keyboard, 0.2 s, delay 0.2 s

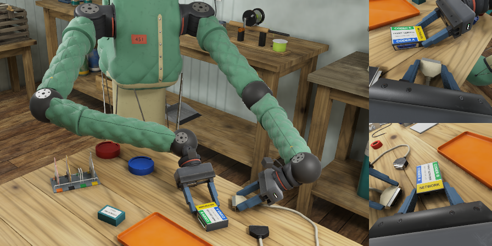R 85 758 1035, 31 57 -76, -92 0 -38, 64. L 195 755 1063, -79 60 7, 9 -1 100, 53. Camera 777, 2 43 90, 100 -4 0

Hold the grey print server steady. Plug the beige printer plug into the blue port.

R> x10 L> a2 r3 s14 q7 x10
